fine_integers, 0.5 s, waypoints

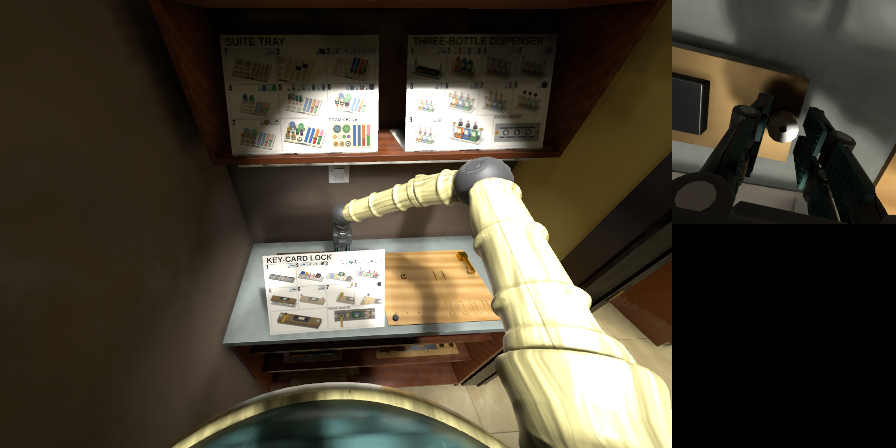R 823 -63 64, 0 0 -100, -5 -100 0, 32. Base. Camera 135 -5 842, 76 -3 -65, -5 -100 0
82331,-6323,6445,31401,-847,-47,3202,0,0,0

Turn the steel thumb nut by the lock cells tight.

82333,-6258,6466,29802,9849,-56,151,0,0,-2
